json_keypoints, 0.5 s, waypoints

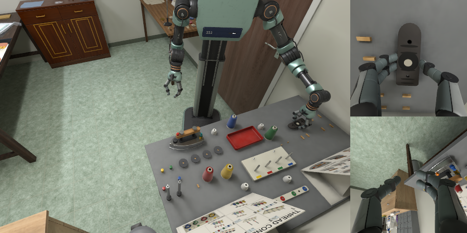R 391 -277 189, 39 -11 -91, 36 93 5, 32, tips 0 -25 145, 12 24 147, -12 24 147. L 429 557 24, 0 0 -100, -90 -43 0, 42, tips 0 29 145, 12 -29 147, -12 -31 147. Base. Camera 1218 -188 942, -65 -6 -76, -8 100 0
{"right": {"points": [343.7, -263.8, 298.4, 381.1, -301.0, 187.5, 400.1, -252.5, 189.9], "thumb": [0.0, -25.2, 145.1], "index": [11.5, 24.0, 146.6], "middle": [-11.5, 24.0, 146.6]}, "left": {"points": [428.6, 556.6, 144.2, 400.8, 543.4, 24.1, 456.6, 570.1, 24.3], "thumb": [0.0, 29.2, 145.0], "index": [11.5, -29.0, 146.5], "middle": [-11.5, -30.6, 146.8]}, "base": [0.0, 0.0, 0.000]}

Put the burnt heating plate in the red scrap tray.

{"right": {"points": [343.4, -264.1, 298.5, 380.8, -301.2, 187.6, 399.8, -252.6, 190.1], "thumb": [0.0, -25.5, 145.2], "index": [11.5, 24.4, 146.7], "middle": [-11.5, 24.4, 146.7]}, "left": {"points": [449.9, 503.9, 209.0, 428.9, 494.0, 88.9, 471.3, 514.3, 89.0], "thumb": [0.0, -3.4, 131.3], "index": [11.5, -3.0, 138.5], "middle": [-11.5, -2.6, 137.9]}, "base": [0.1, -0.2, 0.000]}
